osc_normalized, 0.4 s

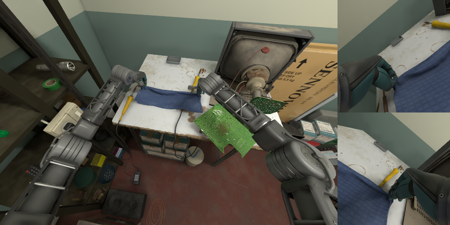R 767 -99 795, 13 -1 -99, 99 -1 13, 0, tips 16 41 126, 23 53 126, 4 46 125, -12 47 122. L 775 247 793, 14 -1 -99, -98 13 -14, 0, tips 14 -48 120, 22 -57 125, 4 -57 125, -13 -50 122. Base. Head 8 55. Camera 231 10 1320, 57 8 -82, 14 -99 0

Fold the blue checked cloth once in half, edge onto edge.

[0.157, -0.003, -0.093, 0.008, -0.002, -0.020, 1.00, 0.000, 0.000, 0.000, 0.000, 0.000, 0.000, 0.000, 0.000, 0.000, 0.000, 0.000, 0.000, 0.150, -0.007, -0.082, -0.013, -0.014, 0.033, 1.00, 0.000, 0.000, 0.000, 0.000, 0.000, 0.000, 0.000, 0.000, 0.000, 0.000, 0.000, 0.000, 0.000, 0.000, 0.000, 0.000, 0.000]
